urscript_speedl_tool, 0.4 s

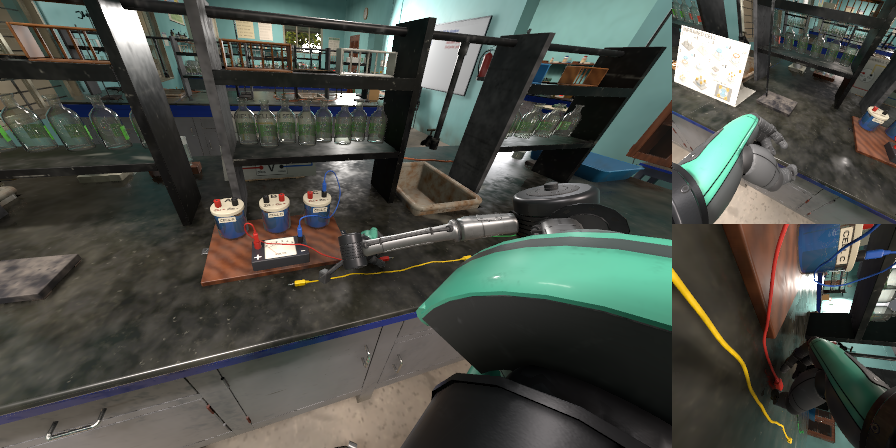R 149 462 469, 69 70 17, -24 -1 97, 16, tips 15 25 125, 15 69 125, 6 44 74, -10 41 66, -22 39 59. L -484 257 17, 41 70 58, 82 0 -57, 16, tips 15 -25 124, 15 -69 126, 6 -44 74, -10 -40 66, -22 -39 60. Base. Head -41 33. Camera 479, 3 59 80, 100 -5 0

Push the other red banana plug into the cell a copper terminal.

speedl(in_tool([-0.006, -0.001, 0.005, 0.00, 0.00, 0.00]), a=5) # right
rq_move(212) # right
set_thumb([0.000, 0.000, 0.000]) # right
set_index([0.000, 0.000, 0.000]) # right
set_middle([0.000, 0.000, 0.000]) # right
set_ring([0.000, 0.000, 0.000]) # right
set_little([0.000, 0.000, 0.000]) # right
speedl(in_tool([0.000, 0.000, 0.000, 0.00, 0.00, 0.00]), a=5) # left
rq_move(213) # left
set_thumb([0.000, 0.000, 0.000]) # left
set_index([0.000, 0.000, 0.000]) # left
set_middle([0.000, 0.000, 0.000]) # left
set_ring([0.000, 0.000, 0.000]) # left
set_little([0.000, 0.000, 0.000]) # left
set_base([0.000, 0.000, 0.000])
set_head([0.00, 0.00])
